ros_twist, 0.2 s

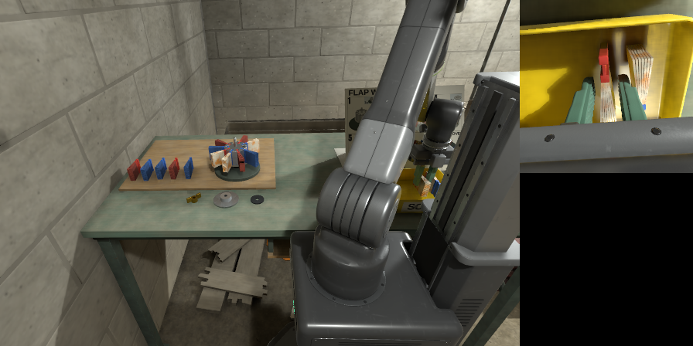R -262 -348 41, 0 0 -100, -100 -3 0, 25. Base. Camera 214 399 558, 4 -84 -54, -100 -3 -3

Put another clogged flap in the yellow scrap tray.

twist: {linear: {x: -0.004, y: 0.000, z: 0.080}, angular: {x: 0.00, y: 0.00, z: 0.00}}
gripper: {position: 0.025}
cmd_vel: {linear: {x: 0.000, y: 0.000}, angular: {z: 0.00}}
